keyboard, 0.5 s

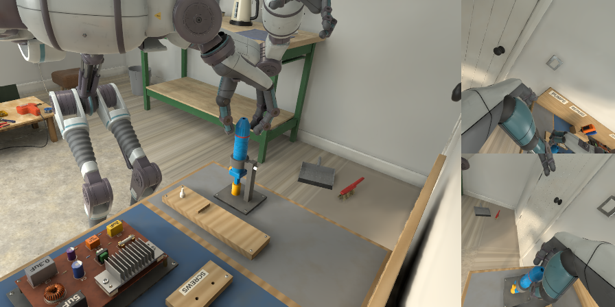R 51 294 634, 0 100 -1, 96 0 29, 40, tips 21 28 153, 34 88 154, 9 89 154. L 184 87 867, -42 40 -81, -90 -27 33, 119, tips 21 14 152, 30 -130 154, 6 -130 154. Camera 488, 4 50 86, 100 -8 0

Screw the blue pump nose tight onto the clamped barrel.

R> q37 x1
